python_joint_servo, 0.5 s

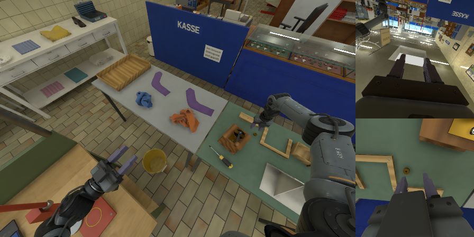R joints 54 68 -84 43 -65 7 -65, 345 -717 102, -9 -4 -100, 75 66 -9, 44. L joints 3 62 -30 132 -6 14 52, 410 86 432, 42 -90 9, 91 42 0, 48. Torso joints 579. Base. Camera 222 -29 878, 48 -22 -85, -42 -91 0
right.servo_j([0.944, 1.193, -1.469, 0.756, -1.133, 0.120, -1.135])
right.gripper.move(0.044)
left.servo_j([0.048, 1.083, -0.517, 2.308, -0.111, 0.250, 0.916])
left.gripper.move(0.048)
torso.move(0.579)
base.move(0.000, 0.000, 0.000)

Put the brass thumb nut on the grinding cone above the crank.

right.servo_j([0.860, 1.212, -1.496, 0.652, -0.998, 0.301, -1.344])
left.servo_j([0.049, 1.083, -0.516, 2.308, -0.111, 0.251, 0.916])
